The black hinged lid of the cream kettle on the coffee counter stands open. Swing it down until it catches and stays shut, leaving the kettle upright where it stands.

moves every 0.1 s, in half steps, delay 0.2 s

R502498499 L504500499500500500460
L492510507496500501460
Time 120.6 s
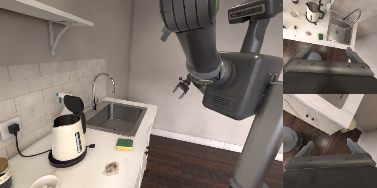C518 R594598565452588505468477592110e661579509 L522486399460584537512465593110e522478321

L472526518491498505460
R502500499 L453544529486496507460
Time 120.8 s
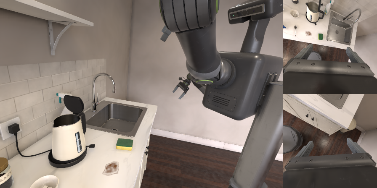C518 R594598565452588505468477592110e661579509 L522486400460584536512466593110e522478321

L441554537484496508460
L434558537484496508460
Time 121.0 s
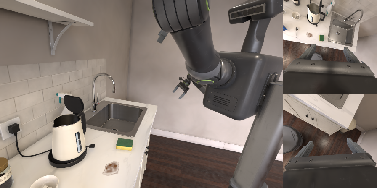C518 R594598565452588505468477592110e661579509 L518490402458585532512470595085e518478324

L433558533484496510460
L436560530486496509460
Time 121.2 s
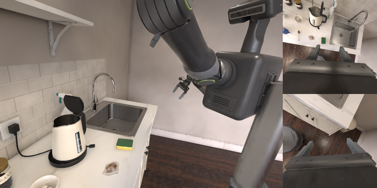C518 R594598565452588505468477592110e661579509 L510496407455586526511477597056e512478329

L438560528488498508466
L437562526491500510500e460530533
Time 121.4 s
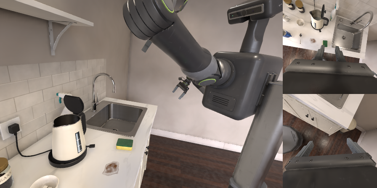C518 R593598565452588505468477592110e661579509 L502503411453586520510483598027e505481335

L434564525492500509500e472528522
L436566522492500509500e478530516
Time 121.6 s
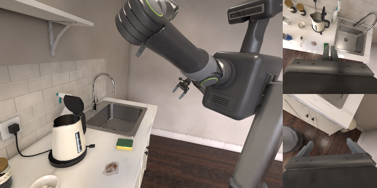C518 R594598565452588505468477592110e661579509 L495510415450585516510487599000e500484340

L435566520494500508500e472550518
L436568518496502508500e465572522
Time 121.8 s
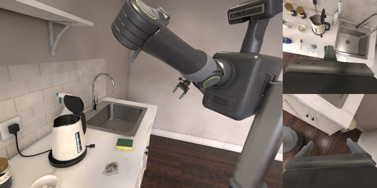C518 R594598565452588505468477592110e661580509 L488517418448584513510491599000e497487342

L437570515496502508500e469590521
L436570511499502509500
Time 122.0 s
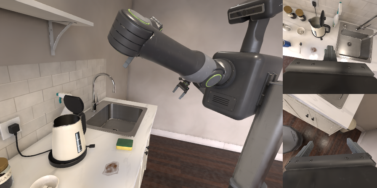C518 R594598565452588505468477592110e661579509 L481525421446583511511493599000e494492344

L436568509499502509500
L437566507499502511500
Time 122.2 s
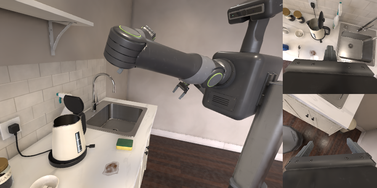C518 R594598565452588505468477592110e661579509 L473533423444582511512495599000e491501346

L437568507501502510500
L436570505501502510500
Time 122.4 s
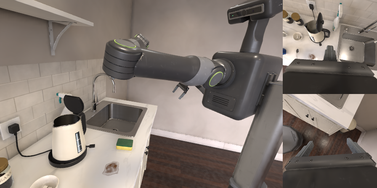C518 R594598565452588505468477592110e661579509 L466541424442581511512495599000e489509346

L436570503501502510500
L435568501502504512500
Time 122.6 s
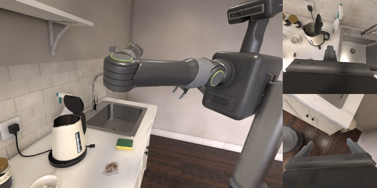C518 R594598565452588505468477592110e661579509 L459549425439579512513495599000e489518347

L436568503500504513500
L444560502500502513500
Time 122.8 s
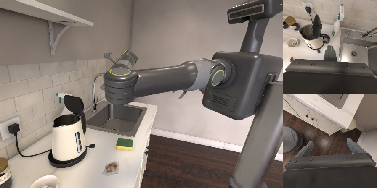C518 R594598565452588505468477592110e661579509 L451557426437576513514495599000e489527347

L456548502501502510500
L475528500
